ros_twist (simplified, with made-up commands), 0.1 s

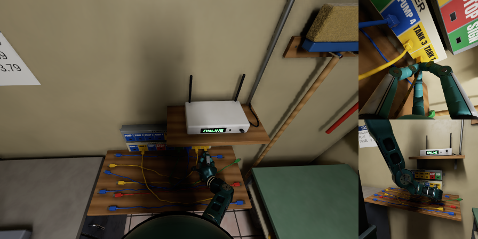R 559 -167 952, 99 -6 -9, -1 -87 50, 0, tips 0 -5 152, 10 6 151, -7 4 153. Base. Camera 101 -3 1733, 69 -2 -73, -3 -100 0

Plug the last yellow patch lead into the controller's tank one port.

twist: {linear: {x: 0.000, y: 0.000, z: 0.000}, angular: {x: 0.00, y: 0.00, z: 0.00}}
gripper: {position: 0.000}
thumb: {thumb_x: 0.000, thumb_y: 0.000, thumb_z: 0.000}
index: {index_x: 0.000, index_y: 0.000, index_z: 0.000}
middle: {middle_x: 0.000, middle_y: 0.000, middle_z: 0.000}
cmd_vel: {linear: {x: 0.000, y: 0.000}, angular: {z: 0.00}}
